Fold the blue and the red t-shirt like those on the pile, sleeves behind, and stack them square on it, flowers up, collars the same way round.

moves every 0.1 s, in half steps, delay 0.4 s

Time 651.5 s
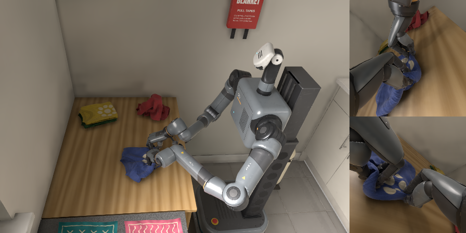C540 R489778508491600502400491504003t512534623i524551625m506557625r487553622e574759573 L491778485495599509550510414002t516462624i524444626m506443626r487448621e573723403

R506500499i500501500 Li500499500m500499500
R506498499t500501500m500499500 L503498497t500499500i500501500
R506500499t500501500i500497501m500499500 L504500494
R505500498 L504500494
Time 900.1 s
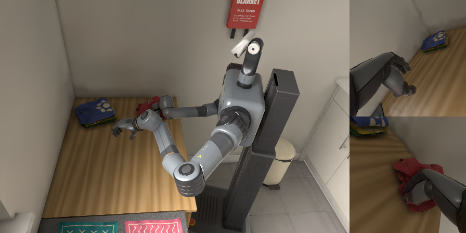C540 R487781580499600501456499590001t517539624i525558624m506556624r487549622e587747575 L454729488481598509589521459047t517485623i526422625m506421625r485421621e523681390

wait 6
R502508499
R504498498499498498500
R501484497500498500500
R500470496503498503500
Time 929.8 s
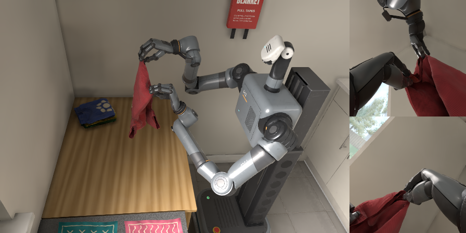C540 R474644517426565479438424483000t517541624i524557624m506556625r487550621e539710573 L485668498401487504487599500000t515464624i524451624m506452625r487452621e565724418

R499502503500496500500 L493474479498514477500
R500502500500494500500 L492472482498514477500
R500502500500494500500 L492472482496512477500
R500502500500494500500 L491472484495510478500
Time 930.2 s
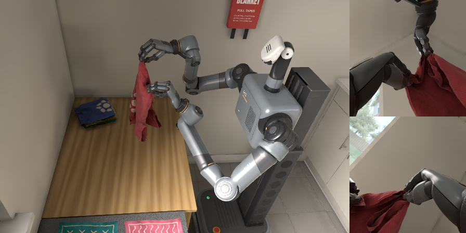C540 R474645517427564476439423480000t517541624i524557624m506556625r487550621e540712574 L483663492401505514505600498000t515464624i524451624m506452625r487452621e567723411

R501502502500494500500 L492472488494510476500
R501502502500494500500 L492470488491510476500
R500502500500494500500 L491472489491508476500
R500500500500494500500 L491472489491508476500
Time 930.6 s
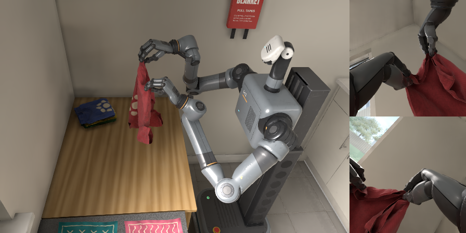C540 R474645517428564473440423477000t517541624i524557624m506556625r487550621e541713574 L482658488405523524522597494000t515463624i524451625m506452625r487452621e566719406

R499502503500494500500 L491470491491510476500e484424470
R499502503500494500500 L492470493493510475500
R500502500500494500500 L492472493495508478500
L493474494494506481500
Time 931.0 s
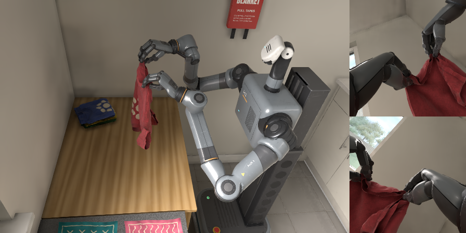C540 R474646517429564470441423474000t517541624i524557624m506556625r487550621e541713575 L480652486413540528538591486000t515463624i524451625m506452625r487452621e561707400

R500500500500498500500 L496482495493504485500
R500500500500498500500 L497488499496504491500
L497494499
L500496500
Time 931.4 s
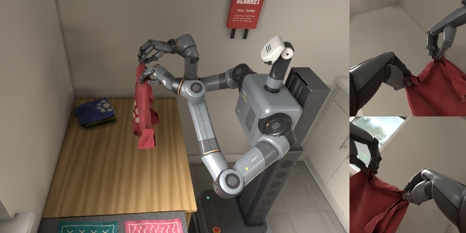C540 R474646517431564467442423472000t517541624i524557624m506556625r487550621e542714575 L478646484423556531552583479000t515463624i524451625m506451625r487452621e559692395

hold
hold
hold
hold
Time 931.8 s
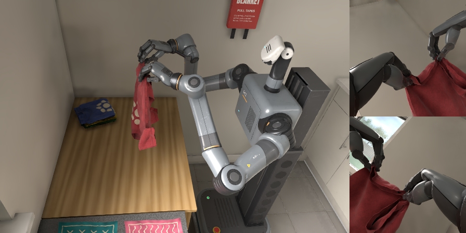C540 R474646517431564466442423471000t517541624i524557624m506556625r487550621e542714575 L478644484427561531556579475000t515463624i524451625m506451625r487452621e558685394

R501500502
hold
L500500500499500498500
hold
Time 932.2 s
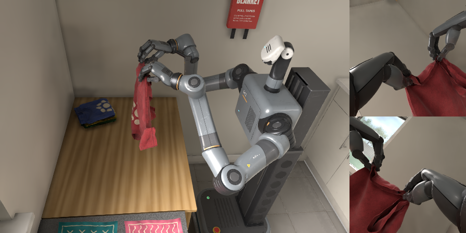C540 R474646517431564466442423471000t517541624i524557624m506556625r487550621e542714575 L478644484427561531556579475000t515463624i524451625m506451625r487452621e558685394

hold
hold
hold
hold
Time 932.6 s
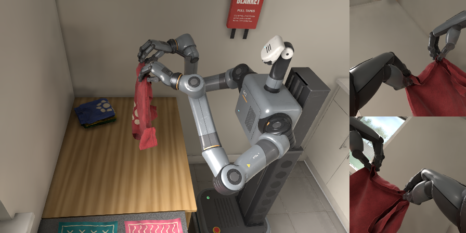C540 R474646517431564466442423471000t517541624i524557624m506556625r487550621e542714576 L478644484428562531556579475000t515463624i524451625m506451625r487452621e557685394

hold
hold
hold
hold
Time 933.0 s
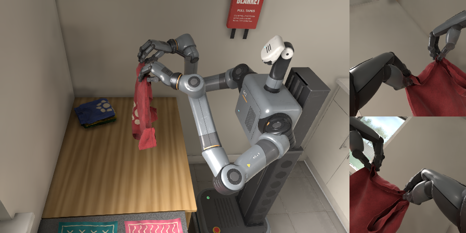C540 R474646517431564466442423471000t517541624i524557624m506556625r487550621e542714576 L478644484428562531556579475000t515463624i524451625m506451625r487452621e557685394

hold
hold
hold
hold
hold
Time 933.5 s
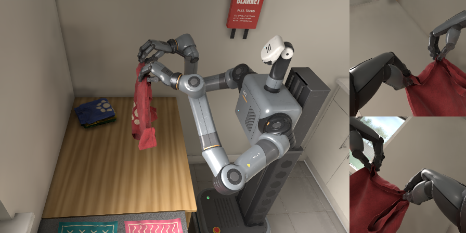C540 R474646517431564466442423471000t517541624i524557624m506556625r487550621e542714576 L478644484428562531556579475000t515463624i524451625m506451625r487452621e557685394

hold
hold
R502504499500498500500 L502498499
R501510497500494500500
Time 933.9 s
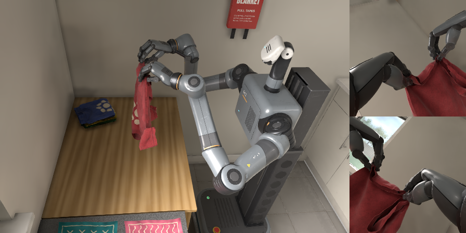C540 R474646517431564466442423471000t517541624i524557624m506556625r487550621e542714576 L478644484428562531556579475000t515463624i524451625m506451625r487452621e557685394

R502518495499492498500 L500496500
R501522493501492497500 L500496500
R500528489501490497500 L500494500
R499532487501488497500 L500494500
R500530487501488497500 L500494500
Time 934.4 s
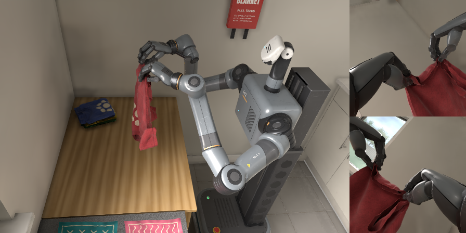C540 R474648516432565465443424470000t517541624i524557624m506556625r487550621e543715576 L478644484428562531556579475000t515463624i524451625m506451625r487452621e558685394

R500530487501488497500 L502494499
R500530485502488499500 L502492499
R498530481503488497500
R499528478503488497500 L500494500
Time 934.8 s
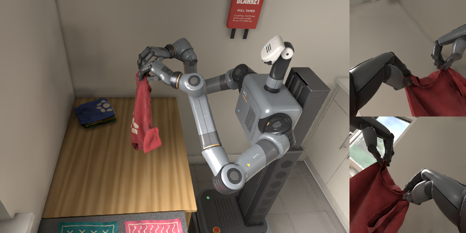C540 R474654514437566460444425465000t517541624i524557624m506556625r487550621e546719576 L478643484428562531557579475000t515463624i524451625m506451625r487452621e557684394

R501526478501488497500 L500494500
R502522479502490499500
R501520482502492499500 L503496501
R500514487500494500500
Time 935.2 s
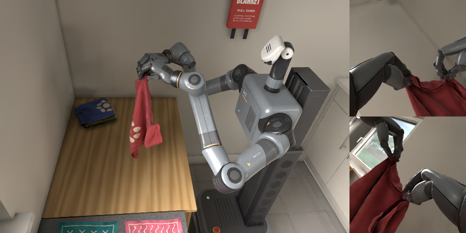C540 R474661510442568456446427459000t517541624i524557624m506556625r487550621e549722576 L478641484428562531556579475000t515463624i524451625m506451625r487452621e557683394

R500510489499496498500 L500498500
hold
hold
hold
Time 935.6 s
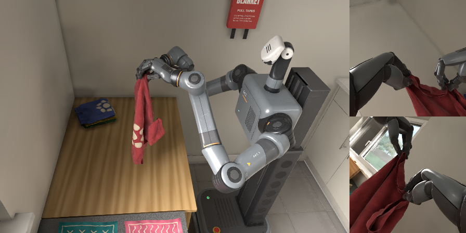C540 R475666505446569452448428454000t517541624i524557624m506556625r487550621e550723576 L478640484428562531556579475000t515463624i524451625m506451625r487452621e557683394

hold
hold
R501500502t505530485i499484493m500490495r500501500
R502500504t502513493i500495497m500500497r499509501
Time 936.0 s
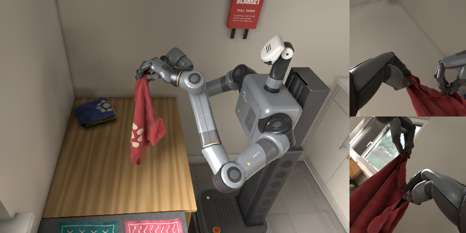C540 R474667504447569451448428454000t517541624i524557624m506556625r487550621e550724576 L478640484428562531556579475000t515463624i524451625m506451625r487452621e557683394

R502502504t500488500i501511500m500511499r499516501
R502502504t500476500i502518500m500513499r498519501
R502500504t500473501i502520501m500516500r499513499
R502500504t500482501i501512501m500512501r499509499
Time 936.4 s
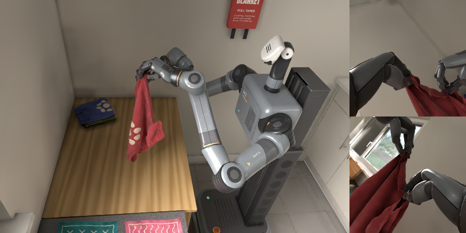C540 R475667505447569451448428454000t517541624i524557624m506557625r487551621e551724576 L478640484428562531556579475000t515463624i524451625m506451625r487452621e557683394

R502500504t500494500i500504500m500507500r499507499
R502500505m500502500
Ri500499500
R502500504
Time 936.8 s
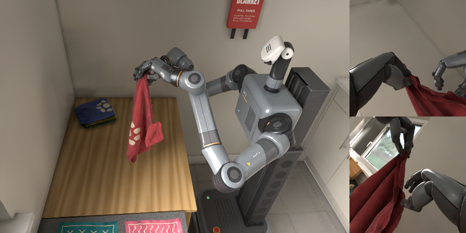C540 R475667505447569451448428454037t517520624i526575624m506572624r485570621e551724576 L478640484428562531556579475000t515463624i524451625m506451625r487452621e557683394

hold
hold
hold
hold
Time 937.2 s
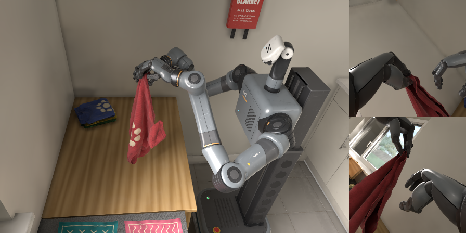C540 R475667506447569451448428454042t517517624i526576625m506576624r485576621e552724577 L478640484428562531556579475000t515463624i524451625m506451625r487452621e557683394

hold
hold
R504500509499498503500
R506500519
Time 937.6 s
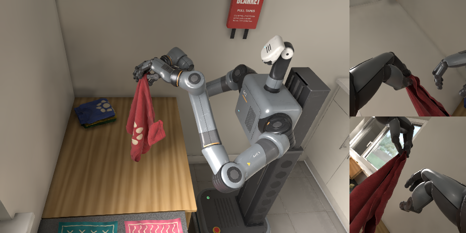C540 R475667507447569451448428454042t517517624i526576625m506576624r485576621e552725577 L478640484428562531556579475000t515463624i524451625m506451625r487452621e557683394

R508504532497496503500
R508506542495494504500
R507510549494494505500
R506514552493494508500
